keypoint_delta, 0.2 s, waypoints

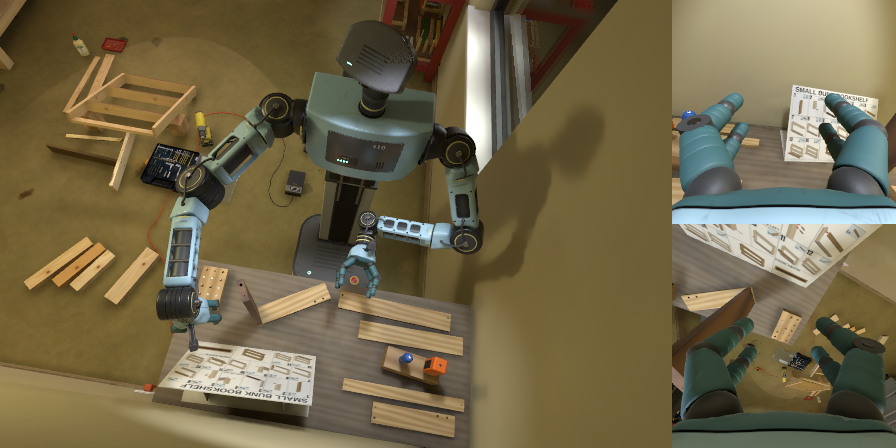R -274 1055 182, -4 100 4, -96 -3 -27, 64, tips 19 -39 131, 19 41 131, -19 40 131, -19 -41 131. L 151 1132 293, -22 -5 -97, -96 -19 23, 84, tips 19 50 131, 19 -50 131, -19 -50 131, -19 50 131. Base. Camera 1441, 7 91 40, 100 -8 0

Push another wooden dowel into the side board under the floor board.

R493532521491497492529503521t500512500i500489500m500488500r500512500 L499500500496499501505501499t500501500i500500500m500500500r500501500 B500500500
